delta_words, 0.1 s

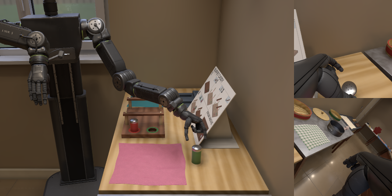R -375 372 936, 0 100 0, 18 0 -98, 81, tips 13 -10 103, 18 89 104, 3 90 105, -11 90 102, -24 88 86. L 187 587 994, 4 82 -57, -100 3 -3, 41, tips 12 -3 105, 12 -75 106, 6 -37 62, -9 -34 56, -18 -33 50. Base. Camera 700, -1 38 92, 100 2 0

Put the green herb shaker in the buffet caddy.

R right 0 L down 13 near 4 close 2t501498500i501502500m500499499r500500499l500500500 B500500500
